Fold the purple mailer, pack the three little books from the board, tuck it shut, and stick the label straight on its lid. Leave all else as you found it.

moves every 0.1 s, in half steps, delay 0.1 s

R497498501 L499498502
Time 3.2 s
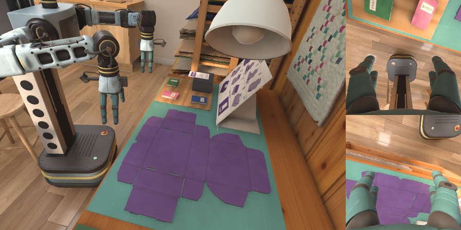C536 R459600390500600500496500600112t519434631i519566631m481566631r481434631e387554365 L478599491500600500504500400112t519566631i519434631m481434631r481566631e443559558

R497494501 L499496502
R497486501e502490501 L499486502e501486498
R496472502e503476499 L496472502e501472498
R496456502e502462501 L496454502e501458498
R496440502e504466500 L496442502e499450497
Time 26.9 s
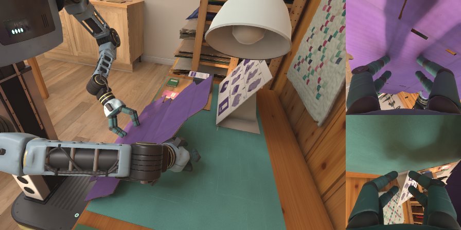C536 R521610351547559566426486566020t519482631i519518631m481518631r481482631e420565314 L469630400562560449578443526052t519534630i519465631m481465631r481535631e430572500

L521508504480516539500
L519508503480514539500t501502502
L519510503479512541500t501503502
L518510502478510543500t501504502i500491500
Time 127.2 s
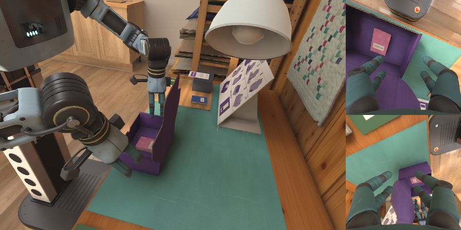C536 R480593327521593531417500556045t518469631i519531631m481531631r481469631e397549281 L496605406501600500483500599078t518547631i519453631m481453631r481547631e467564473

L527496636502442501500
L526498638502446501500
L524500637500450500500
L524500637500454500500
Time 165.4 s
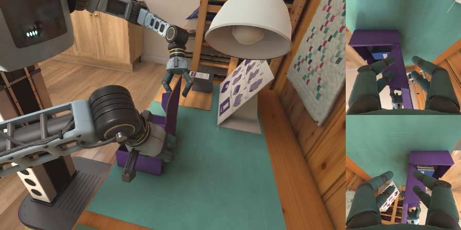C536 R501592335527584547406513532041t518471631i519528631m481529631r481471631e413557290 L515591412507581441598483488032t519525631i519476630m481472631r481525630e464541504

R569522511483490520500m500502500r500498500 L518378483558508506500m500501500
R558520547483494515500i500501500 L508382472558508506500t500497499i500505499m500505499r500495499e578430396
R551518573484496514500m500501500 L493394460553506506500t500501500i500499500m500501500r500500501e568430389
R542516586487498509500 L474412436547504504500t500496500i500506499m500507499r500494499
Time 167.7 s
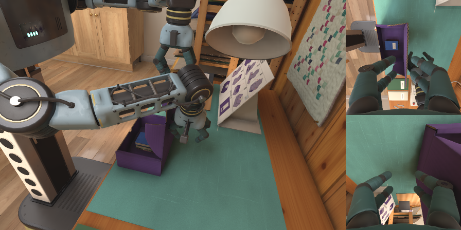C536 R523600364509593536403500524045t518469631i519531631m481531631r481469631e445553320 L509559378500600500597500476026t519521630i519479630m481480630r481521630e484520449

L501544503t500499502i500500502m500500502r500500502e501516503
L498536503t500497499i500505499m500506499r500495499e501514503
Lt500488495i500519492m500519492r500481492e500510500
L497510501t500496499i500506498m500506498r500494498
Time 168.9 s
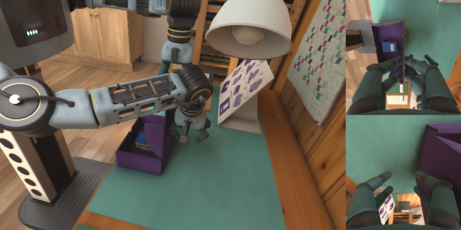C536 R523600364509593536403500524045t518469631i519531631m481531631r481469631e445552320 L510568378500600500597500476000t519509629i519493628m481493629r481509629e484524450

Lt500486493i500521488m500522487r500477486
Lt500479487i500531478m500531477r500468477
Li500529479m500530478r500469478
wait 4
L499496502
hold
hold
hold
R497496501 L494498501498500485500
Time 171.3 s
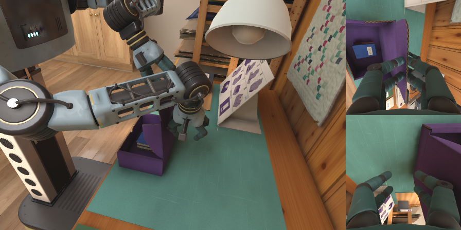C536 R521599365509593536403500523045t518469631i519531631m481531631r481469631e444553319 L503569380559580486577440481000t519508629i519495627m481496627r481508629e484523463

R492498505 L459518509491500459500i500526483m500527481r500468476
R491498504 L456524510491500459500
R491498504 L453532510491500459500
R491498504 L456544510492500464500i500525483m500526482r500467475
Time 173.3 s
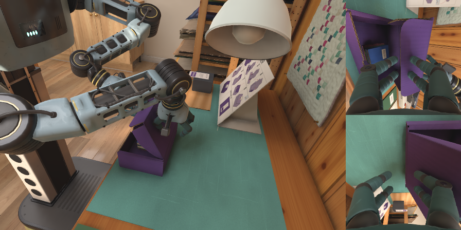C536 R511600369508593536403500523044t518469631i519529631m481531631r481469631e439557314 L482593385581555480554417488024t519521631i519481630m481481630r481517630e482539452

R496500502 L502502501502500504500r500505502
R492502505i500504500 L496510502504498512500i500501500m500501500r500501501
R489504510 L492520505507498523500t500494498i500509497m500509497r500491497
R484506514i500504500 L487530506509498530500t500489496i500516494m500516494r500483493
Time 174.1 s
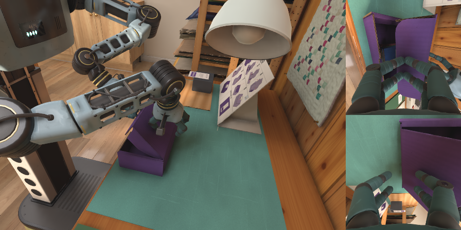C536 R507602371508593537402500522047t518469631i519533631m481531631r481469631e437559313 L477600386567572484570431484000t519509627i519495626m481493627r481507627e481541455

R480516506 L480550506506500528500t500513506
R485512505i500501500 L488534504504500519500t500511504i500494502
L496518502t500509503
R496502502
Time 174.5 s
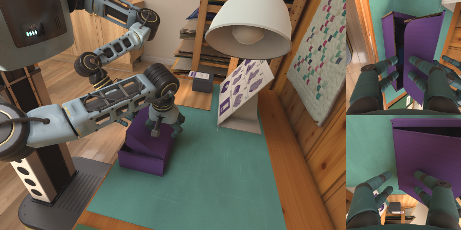C536 R504604372508593536402500522044t518469631i519529631m481531631r481469631e435561312 L474607387557581486579442482021t519519631i519481631m481482631r481518631e480544457

hold
Ri500505500
Ri500506501
L504504500t500505501
R494504501500504500500i500507501 L502512501502502504500
R491510504i500508501 L500522504503504507500
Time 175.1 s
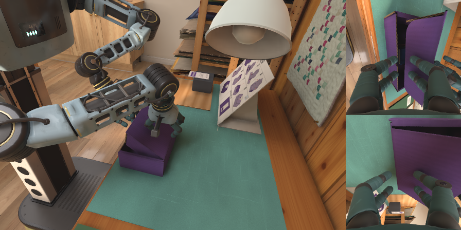C536 R504604372508593537402500522043t518469631i519528631m481531631r481469631e435561312 L473608387556582487580442482023t519520632i519481631m481481631r481519631e480544458

R486514503500504500500i500508501 L497532505504504509500t500504500
R482518505i500509501 L497536505502502508500
R479522508500502500500 L495532504
R476524508i500510501 L492524505
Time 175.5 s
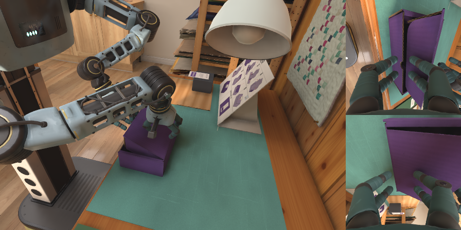C536 R502606373509593536403500524042t518469631i519528630m481531631r481469631e434562312 L472613387552584487582446480022t519519631i519481631m481481631r481519631e480546459

R480520506i500512501 L496514502
R485516505i500515502
Ri500519503 L504502500502502501500
Ri500521503 L504500500
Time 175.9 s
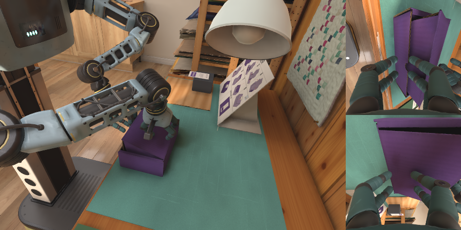C536 R500608373509593536403500524037t518469631i519522629m481531631r481469631e432563311 L471616388552584487582446480022t519519631i519481631m481481631r481518631e479547458

Ri500523503 Lt500506502r500502501
Ri500525503
Ri500527503 L503498499
R485510505i500529503 L493494503501500503500t500507502
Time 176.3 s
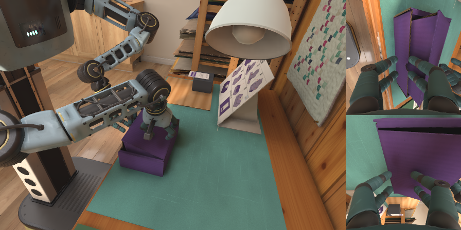C536 R500608373509593536403500524037t518469631i519522629m481531631r481469631e432563311 L471616388551585487582447479021t519518631i519481631m481481631r481518631e479547459

R477514507i500530502 L482488505501500506500r500503501
R469516508i500528501 L477484507
R470516507 L474480507504500505500t500506501r500501500
R471516508i500508499 L475476505502500504500t500500499r500499499
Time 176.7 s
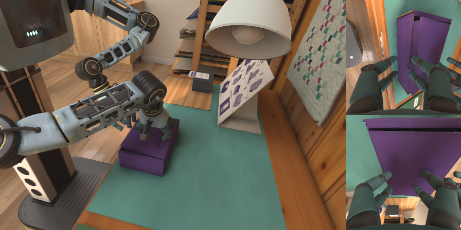C536 R497610374509593536403500524062t518469631i519547632m481531631r481469631e430564310 L468614389549586487583449479027t519524633i519481631m481481631r481520632e479547459

R472516506i500499500 L480470506t500496498
R474516507i500494500 L482466505t500495498
R477514507i500490501 L485462505t500496499
R482512505i500489500 L489468502t500498500
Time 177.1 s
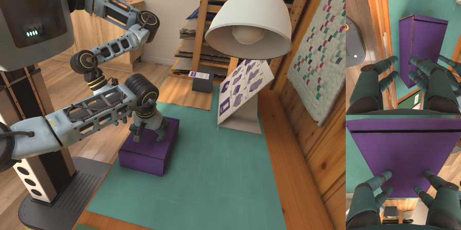C536 R493613375509593536403500524063t518469631i519547632m481531631r481469631e427566309 L465609390548587487584450479024t519521631i519481631m481481631r481519631e479546459

R488512504t500508499i500494500m500490498r500510498 L492476502
Rt500517496i500482498m500477494r500523494
R493508503t500526493i500470494m500467488r500533488
Rt501519495i500473494m500477491r500523491
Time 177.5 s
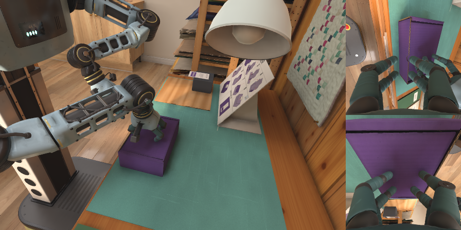C536 R491614376510593536403501524044t518476629i519537631m481518628r481482628e426567308 L463605390548587487584450479022t519519631i519481631m481481631r481519631e480545458

Rt500488503i500497500m500518504r500482504
Ri500509502
Ri500515504
Rt500485503i500512502
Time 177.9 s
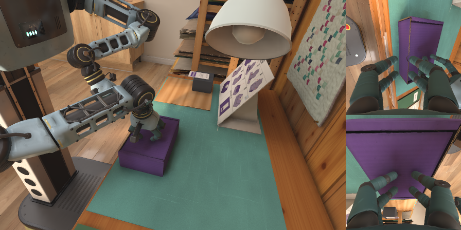C536 R490614376509593536403500525032t518479629i519526630m481524630r481476630e426567309 L463605390548587488584450479022t519519631i519481631m481481631r481519631e480545458

Rt501487503i500509501m500505501r500495501
Rt501487503i500507501
Rt501487503i500502501
Rt501487502i500497500 L503502499
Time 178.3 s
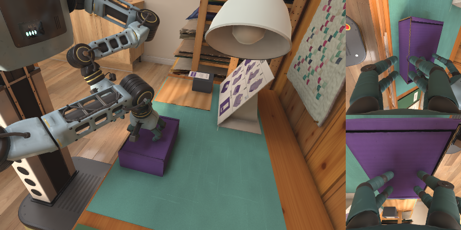C536 R490613376509593536403500525047t518473630i519536632m481531631r481469631e426567308 L463605390548587488584450479022t519519631i519481631m481481631r481519631e480545458

Ri500495499
Rt501488501
Rt501488501 L500500500
hold
Rt500489501
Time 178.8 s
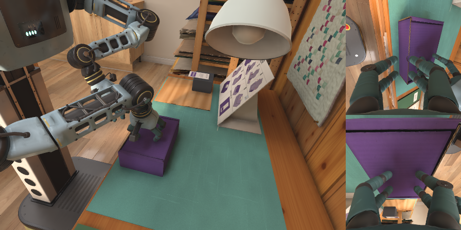C536 R490613376510593536403501525046t519469631i519532631m481531631r481469631e426567308 L464605390548587488584450479022t519519631i519481631m481481631r481519631e480545458

R503496499t500489501 L503488502499500494500t500501500i500499500m500499500r500501500
R503474499 L508470505498500489500
R504456486t500502500i500496500m500496500r500504500 L520454510496500481500m500498500r500502500
R504444460t500517497i500486497m500485497r500515497 L531448515495500475500i500499500
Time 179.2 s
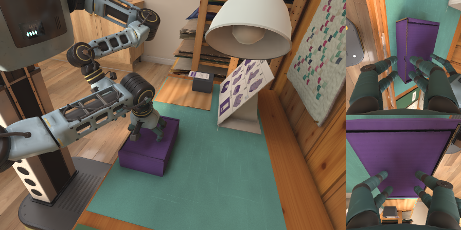C536 R491611376509593536403500525056t519460632i519531631m481531631r481469631e426566308 L465603390551585487582447479024t519520631i519480631m481481631r481519631e480544458

R507450426497500501500t500523495i500477494m500477494r500523494 L539452520492500471500t500501500i500499500
R513458394t500504500i500498501m500498501r500502501 L549460524493498470500
R517468380494500501500t500502502i500502502m500503502r500497502 L558472528492498469500
R516476382t500500501i500500501m500501501r500499501 L568480531491500466500
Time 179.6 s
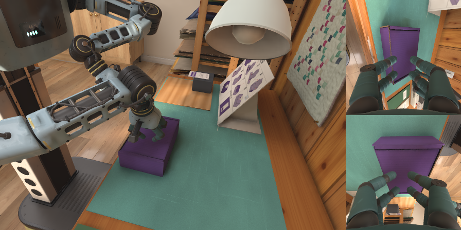C536 R493603363509593535403500525025t519477630i519518629m481517629r481483629e425562302 L472595393564575483572434482025t519521631i519479631m481479631r481521631e482539461

R510482409t500502501i500503501m500503501r500497501 L582488538490500460500
R506490447497500501500 L597496545490500456500
L609500553490500453500
L616504560488500452500
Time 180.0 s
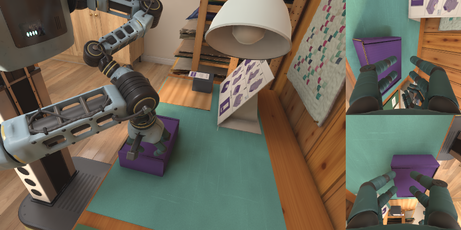C536 R494600348509594534403500525029t519477631i519522631m481521631r481479631e422558296 L488592399580557480555418486026t519521631i519479631m481479631r481521631e482534470

L613506572489500455500e471506593
Rm500501500r500499500 L604506590490500463500e449522617
L588508608493500470500t500501500i500499500m500499500r500501500e427530636
L571508623495500478500e412520634
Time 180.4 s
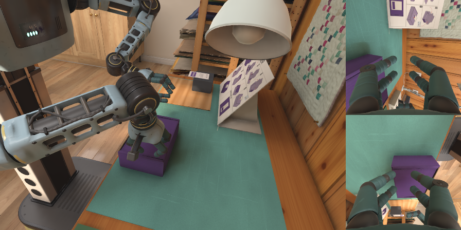C536 R495601348509594533403500525030t519477631i519523631m481522631r481477631e422558296 L507593412591534477533406492026t519521631i519479631m481479631r481521631e478534484

L554510634496500483500e403506626
L542508638498500489500e395492616
L537506640500500493500e398480596
L534504640
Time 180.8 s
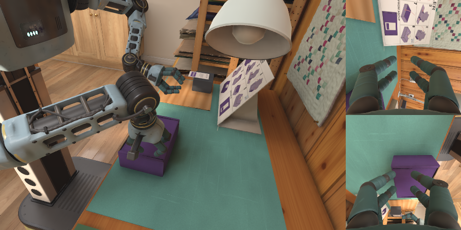C536 R495600348508594533403500525030t519477631i519523631m481523631r481477631e422558296 L518594434594525476524403494027t519522631i519478631m481478631r481522631e462536507

L531504641
L528506641
L525504639
L522504640
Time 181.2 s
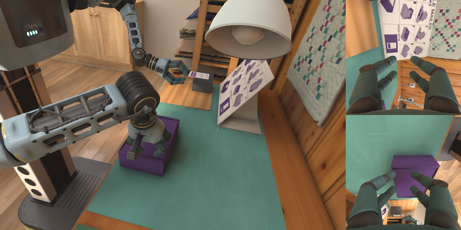C536 R495601348508594533403500525030t519477631i519523631m481523631r481477631e422557296 L523595458594524476523403494028t519522631i519478631m481478631r481522631e446530519

L519504641
L517504641
L514502642
L509502641
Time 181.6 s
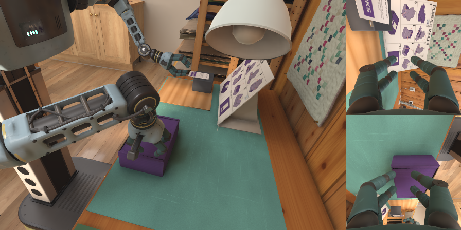C536 R495600348508594533403500525030t519477631i519523631m481523631r481477631e422557296 L527596482594524476523403494028t519522631i519478631m481478631r481522631e434526524

R498498499 L507502642e471492505
L501502640e479498503
L498500615
L496498569
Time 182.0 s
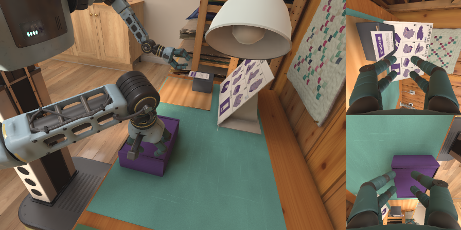C536 R495600348509594533403500525030t519477631i519523631m481523631r481477631e422558296 L529597507594524476523403494028t519522631i519478631m481478631r481522631e429524526

L497498527
hold
L498498499
hold
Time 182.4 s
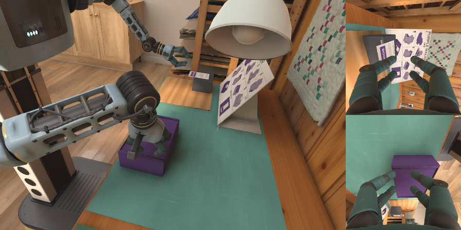C536 R495600348508594533403500525030t519477631i519523631m481523631r481477631e422558296 L529597513594524476523403494028t519522631i519478631m481478631r481522631e428524526

L497518498500498500500
L494552498
L495578497500496500500
L499586497
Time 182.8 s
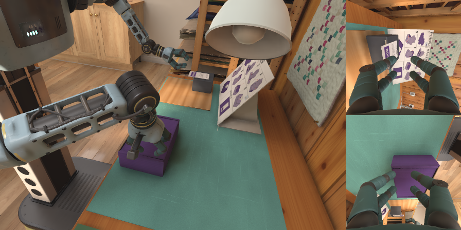C536 R494600348509594533403500525030t519477631i519523631m481523631r481477631e422558296 L528602513594524477523403495028t519522631i519478631m481478631r481522631e431525525

L509576494t500498499i500503499m500503499r500497499
L523560491t500494498i500509497m500509497r500491497e554544471
L534540488t500498500i500503500m500503500r500497500e542542475
L538522489t500495499i500508498m500508498r500493498
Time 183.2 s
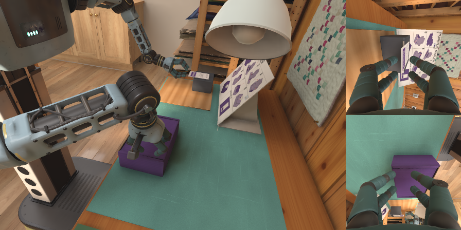C536 R495600348509594533403500525030t519477631i519523631m481523631r481477631e422558296 L531614512594524477523403495020t519519630i519483630m481483630r481517629e442532521

L534508491t500502501i500496502m500496502r500503502
L529500492
L519498496
L509496496
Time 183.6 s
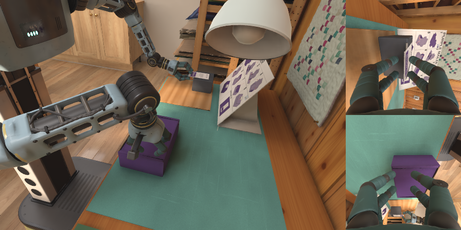C536 R495600348509594533403500525030t519477631i519523631m481523631r481477631e422558296 L537617511594524478524403495022t519519631i519481631m481481631r481518631e447537518

Li500499500m500499500
Lr500501500
L498498499t500496500i500506500m500505500r500495500
hold
Lt500496500m500505500r500495500
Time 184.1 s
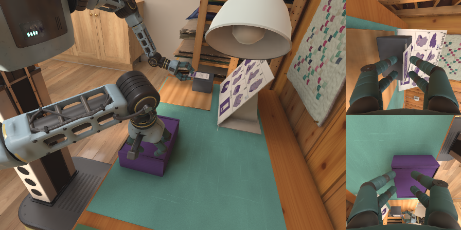C536 R495600348508594533403500525030t519477631i519523631m481523631r481477631e422558296 L538616510594524478524403495023t519519631i519481631m481481631r481519631e447537517

Lt500496500i500506500m500505500r500495500
Lt500496500i500506500m500505500r500495500
Lt500496500i500506500m500505500r500495500
Lt500496500i500506500m500505500r500495500
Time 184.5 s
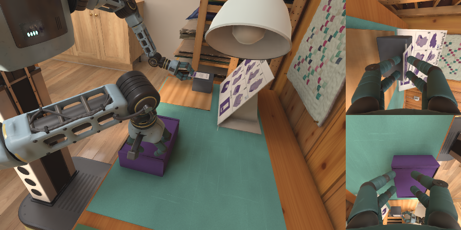C536 R495600348508594533403500525030t519477631i519523631m481523631r481477631e422558296 L538617510594524478524403495010t519514631i519488631m481487631r481513631e447537517

Lt500496500i500506500m500505500r500495500
Lt500496500m500505500r500500499
Lt500495500m500505500r500500499
Lt500498499i500505497m500504498r500493497
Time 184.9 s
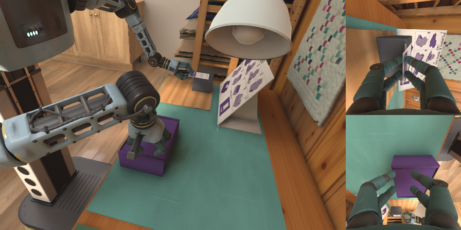C536 R495600348509594533403500525030t519477631i519523631m481523631r481477631e422558296 L538616510594524478523403495000t519510631i519494631m481492631r481510632e447537517

Lt500493496i500512493m500510494r500485494
Lt500489493i500519489m500516490r500480490
Lt500488494
Lt500489495
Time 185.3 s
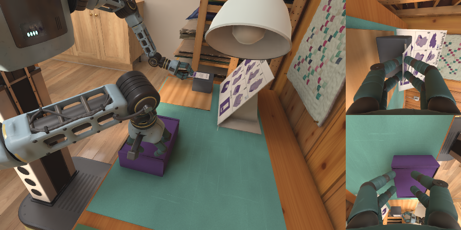C536 R495600348508594533403500525030t519477631i519523631m481523631r481477631e422558296 L538616510595524478523403495000t519508630i519496630m481496630r481508631e447537517

Lr500482491
hold
Lt500490495m500514492
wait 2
L496492500
L493484500
L491476499
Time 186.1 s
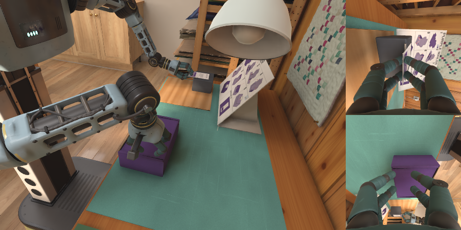C536 R495600348508594533403500525030t519477631i519523631m481523631r481477631e422558296 L538616510594524478523403495000t519508630i519496630m481496630r481508630e447537517

L490470501
L489464502501500498500
L490458501500500496500
L493454500499500494500
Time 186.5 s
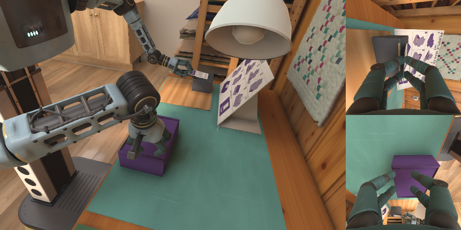C536 R495600348508594533403500525030t519477631i519523631m481523631r481477631e422558296 L537612511594524478524403495000t519508630i519497630m481495630r481507630e444533520

L494448498499500494500
L496442500497500493500
L497436501498500492500
L500430500
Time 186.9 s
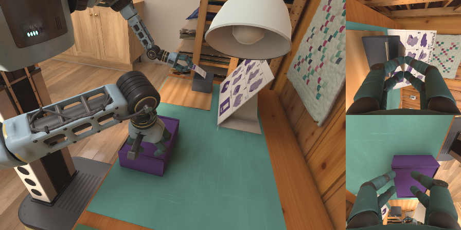C536 R495600348508594533403500525030t519477631i519523631m481523631r481477631e422558296 L536604511595522478521402495000t519508630i519497630m481495630r481507630e439529523

L503430499500502493500
L502448497
L501470498
hold
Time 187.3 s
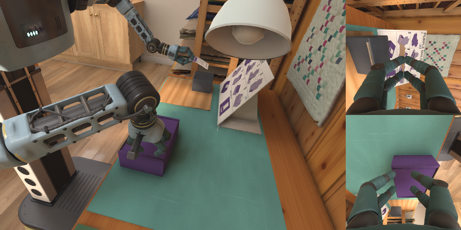C536 R495600348508594533403500525030t519477631i519523631m481523631r481477631e422558296 L536593511596518478517402496000t519508630i519497630m481495630r481507630e433525525

hold
hold
hold
hold
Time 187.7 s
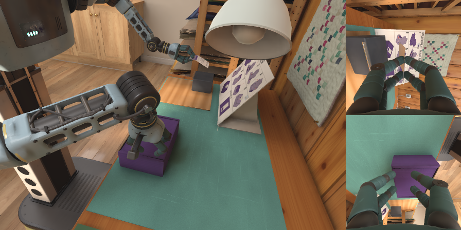C536 R495600348508594533403500525030t519477631i519523631m481523631r481477631e422558296 L537591511596517477517402496000t519508630i519497630m481495630r481507630e432525525

L495498497
hold
L495498497
hold
